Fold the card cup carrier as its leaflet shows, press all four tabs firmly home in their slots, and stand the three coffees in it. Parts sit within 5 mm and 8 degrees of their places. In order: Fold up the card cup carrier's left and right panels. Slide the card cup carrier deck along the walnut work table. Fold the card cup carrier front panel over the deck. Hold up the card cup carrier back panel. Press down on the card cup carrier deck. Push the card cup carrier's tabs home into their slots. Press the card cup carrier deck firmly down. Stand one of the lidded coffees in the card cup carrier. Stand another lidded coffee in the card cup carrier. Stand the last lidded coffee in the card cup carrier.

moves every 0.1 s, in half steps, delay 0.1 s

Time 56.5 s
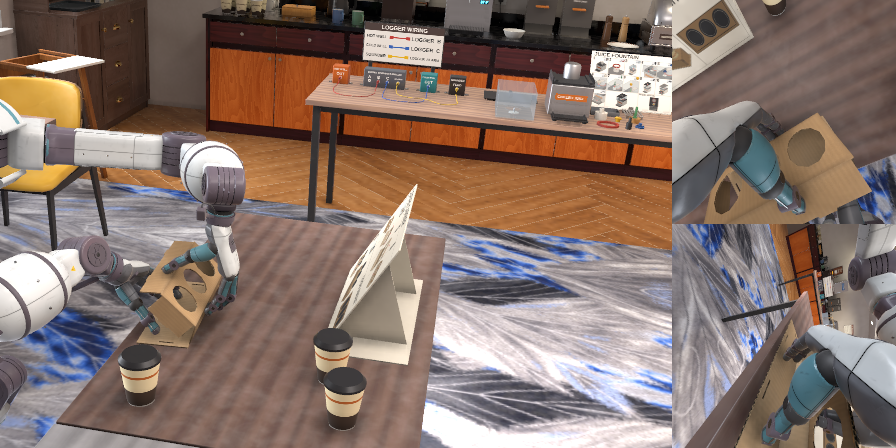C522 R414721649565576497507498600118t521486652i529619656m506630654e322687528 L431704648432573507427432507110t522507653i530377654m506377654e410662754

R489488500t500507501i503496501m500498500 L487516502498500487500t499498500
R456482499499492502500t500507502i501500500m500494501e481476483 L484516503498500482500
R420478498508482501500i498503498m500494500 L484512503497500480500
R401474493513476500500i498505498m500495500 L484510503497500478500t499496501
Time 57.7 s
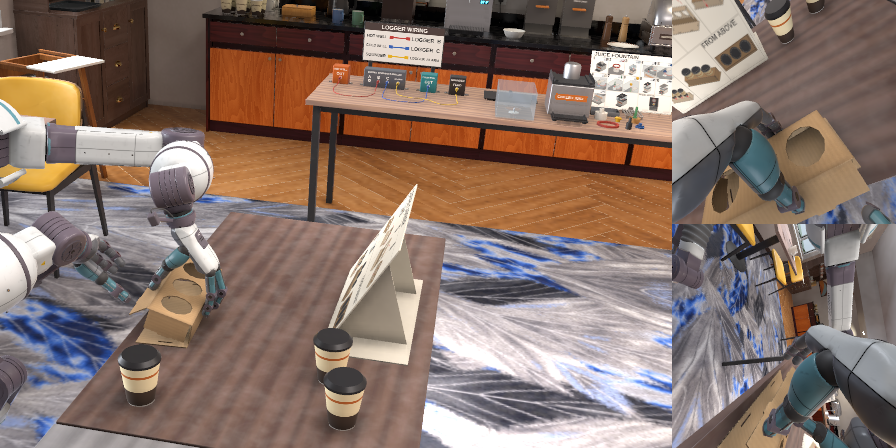C522 R392701646556575534459490590108t521494654i530622654m506623655e306673517 L425710648464593504407464508110t521506653i530377654m506376654e407663763

R549464481501464498500e552506522 L497504501498500493500
R534474488501476498500e536506517 Lm500502500
Re516502508 Lt501497501
R502498501
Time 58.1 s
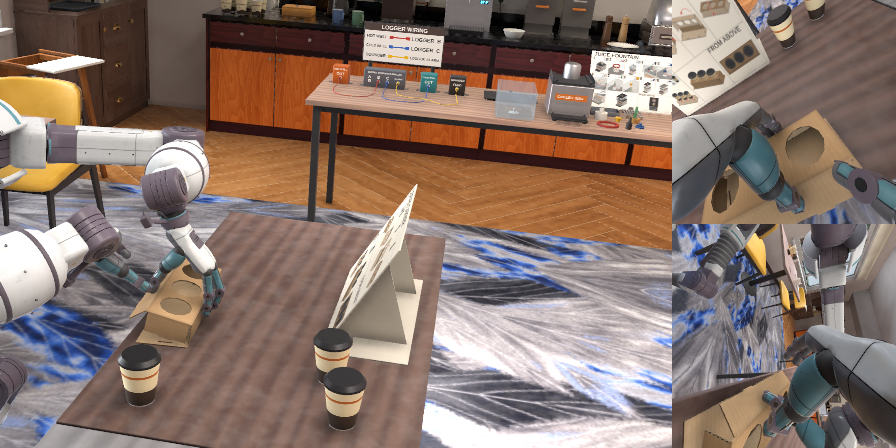C522 R399694644549574546441489580108t521494654i530622654m506623655e314674521 L425711648468595503406468509109t521506653i530377655m506377655e407662764

R500500500500500500500 Lt501497501
Lt501498501i501501500
hold
hold
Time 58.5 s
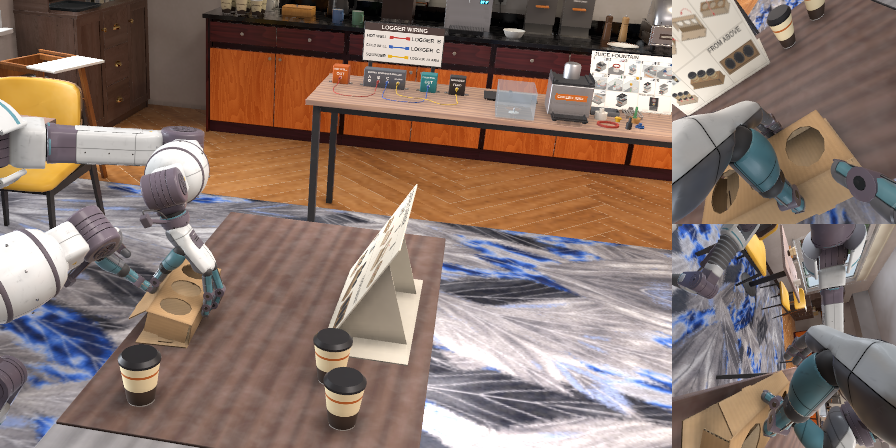C522 R399694644549574547440489580108t521494654i530622654m506623655e314674521 L425711648468595503406468509109t521506654i530377655m506377655e407662764

Li500501500
R508508501 Lt501498500
R525522500
R532538499500502500500 Lt501503499i499501501m499497499
R526550498e507518509 Lt501504499i500496500m499496499
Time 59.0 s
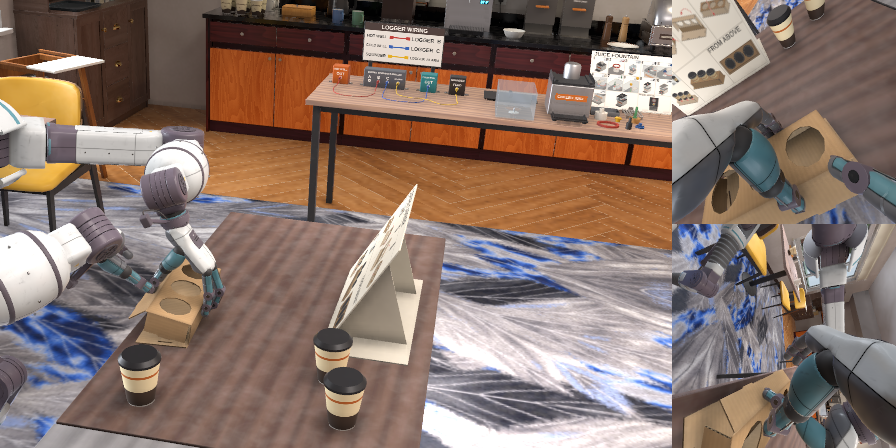C522 R401696644549574546441490580108t521494654i530622654m506623655e316676522 L425711648468595503406468509109t521506653i530377654m506377655e407662764

R513546500 Lm500496500
R502528501 Lt500502500
R496514501 Lt500501500i500499500
R496510501
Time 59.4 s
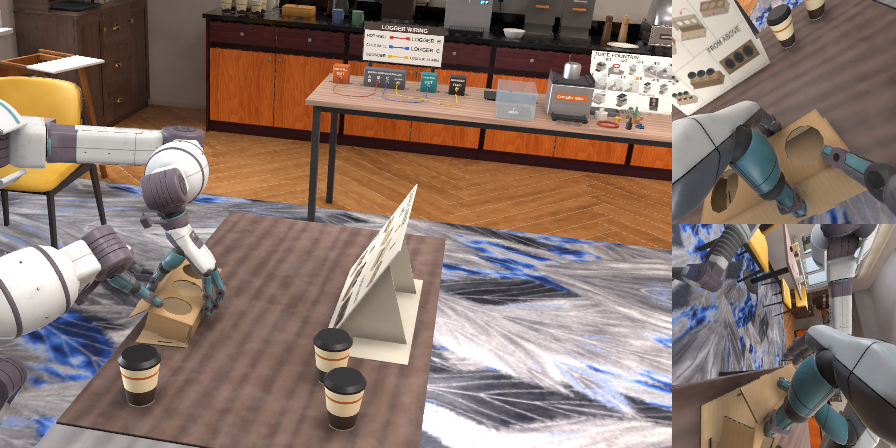C522 R405704644550574546441490580108t520494653i530622654m506623655e316679523 L425711648468595503406468509118t522511653i530373654m506373654e407662765

R496510501t503500500 L506498500501500503500
L520494498502500507500
L531488496501502509500
Rt504500500 L535486497500502511500
